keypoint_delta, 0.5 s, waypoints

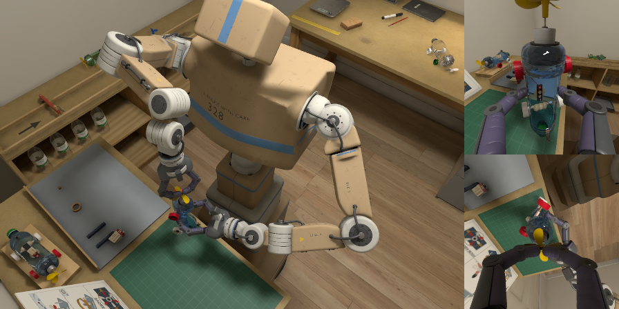R -141 850 508, 7 99 -11, 90 -1 44, 2, tips 0 -10 130, 0 8 130. L -145 962 507, -89 21 40, 40 -4 92, 45, tips 0 33 146, 0 -28 146. Base. Camera 1087, 0 79 61, 100 0 0

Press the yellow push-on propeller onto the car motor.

R500511502504499500496500496t500506497i500491495 L500500500494502487506501514t500483496i500523493 B500500500
